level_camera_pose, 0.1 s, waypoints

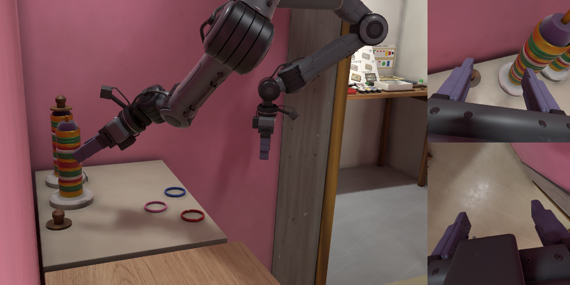R 185 480 1513, 0 100 0, 16 0 99, 94. L -291 352 1075, -82 57 7, 9 0 100, 72. Base. Camera 519, 1 29 96, 100 -3 0
R546620628500600500516500599094 L427588519418557507509500600072 B500500500

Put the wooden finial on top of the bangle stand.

L427592513418557505506500600043
